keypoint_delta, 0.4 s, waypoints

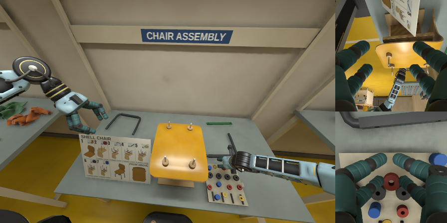R 349 718 273, 3 95 31, 100 0 -9, 6, tips 19 -13 129, 19 10 128, -19 18 131, -19 -18 131. L -277 334 278, 44 89 -11, 24 0 97, 55, tips 19 36 131, 19 -35 131, -19 -35 131, -19 36 131. Base. Camera 1503, 0 70 72, 100 0 0

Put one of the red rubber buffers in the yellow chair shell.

R478384489490500502512500500t500496502i500507503m500498501r500502500 L500500500502500504498500496t500500500i500500500m500500500r500500500 B500500500
